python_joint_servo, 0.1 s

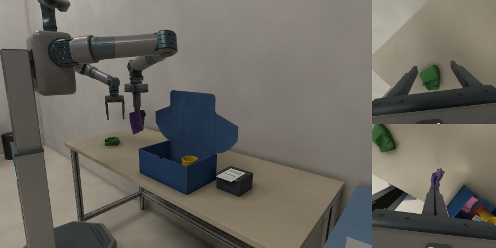R joints 98 41 -113 135 82 -73 61, 428 -176 269, 0 0 -100, 53 -84 0, 2. L joints 78 52 -104 122 70 -75 -37, 472 259 161, 0 1 -100, 93 -36 0, 98. Torso joints 877. Base. Camera -223 -1454 528, 60 76 -23, 78 -62 0
right.servo_j([1.718, 0.719, -1.966, 2.354, 1.434, -1.283, 1.070])
right.gripper.move(0.002)
left.servo_j([1.357, 0.908, -1.820, 2.138, 1.218, -1.301, -0.640])
left.gripper.move(0.098)
torso.move(0.877)
base.move(0.000, 0.000, 0.000)

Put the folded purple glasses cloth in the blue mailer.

right.servo_j([1.727, 0.870, -1.987, 2.420, 1.410, -1.300, 1.100])
right.gripper.move(0.003)
left.servo_j([1.331, 0.882, -1.813, 2.182, 1.185, -1.323, -0.488])
left.gripper.move(0.102)
